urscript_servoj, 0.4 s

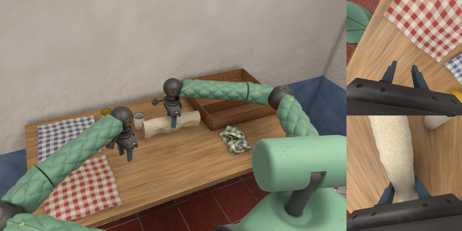R joints 89 34 -86 96 -91 93 -21, 818 -88 89, 0 -1 -100, 99 -13 0, 48. L joints 91 52 -86 118 93 -94 -4, 679 211 123, 0 0 -100, 94 34 0, 40. Torso joints 539. Base. Camera -130 466 1019, 67 -40 -63, -48 -87 4
servoj([1.5452, 0.5873, -1.5049, 1.6725, -1.5961, 1.6243, -0.3613]) # right
rq_move(143) # right
servoj([1.5951, 0.9153, -1.4991, 2.0604, 1.6169, -1.6380, -0.0732]) # left
rq_move(162) # left
set_torso([0.539])
set_base([0.000, 0.000, 0.0000])

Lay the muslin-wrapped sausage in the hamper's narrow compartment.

servoj([1.5846, 0.6177, -1.4770, 1.6832, -1.5567, 1.6717, -0.3787]) # right
rq_move(150) # right
